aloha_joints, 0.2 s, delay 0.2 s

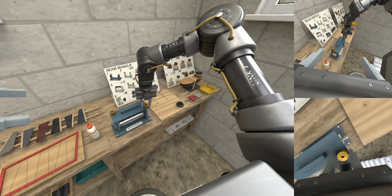R joints 121 13 -127 97 -57 27 -3, 544 -144 959, 0 0 -100, -9 -100 0, 37. L joints 168 73 -126 142 -34 23 -56, 375 212 1217, 42 -75 -51, -88 -47 -3, 110. Torso joints 672. Base. Head -17 40. Camera 131 -25 1377, 73 -22 -65, -29 -96 0
[2.926, 1.268, -2.207, 2.470, -0.591, 0.397, -0.973, 1.00, 2.118, 0.223, -2.222, 1.701, -0.996, 0.463, -0.050, 0.33, 0.672, 0.000, 0.000, 0.000, -0.297, 0.702]

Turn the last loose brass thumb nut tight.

[2.925, 1.268, -2.207, 2.471, -0.590, 0.395, -0.974, 1.00, 2.123, 0.219, -2.233, 1.704, -0.982, 0.463, -0.972, 0.33, 0.672, 0.000, 0.000, 0.000, -0.299, 0.705]
